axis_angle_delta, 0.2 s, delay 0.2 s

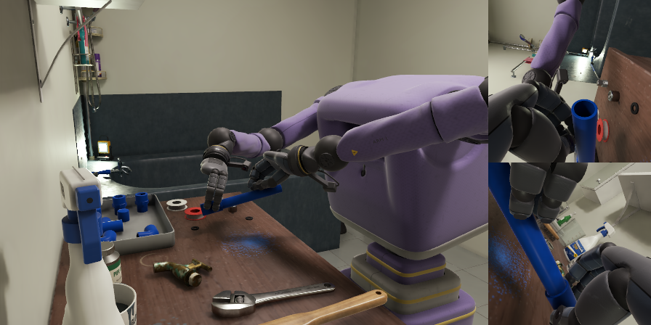R 688 100 887, 36 34 -87, 24 86 44, 19, tips 17 20 105, 26 55 107, 7 55 107. L 588 114 921, 66 -29 -69, 4 94 -35, 0, tips 11 -39 100, 26 -45 104, 7 -45 104. Camera 910 862 1172, -36 -91 -23, -93 37 0

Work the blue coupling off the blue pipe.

right position: 1.2 -0.1 -0.4; rotation: 0.39 0.13 0.91 0.4; gripper: 0.4; thumb: 0.7 4.8 -2.9; index: 0.0 -3.3 -2.2; middle: 0.0 -2.1 -1.0
left position: -1.3 0.3 0.4; rotation: 0.32 0.87 -0.38 0.2; gripper: 0.0; thumb: 1.2 -3.3 -2.4; index: 0.0 2.8 -2.1; middle: 0.0 1.6 -0.8
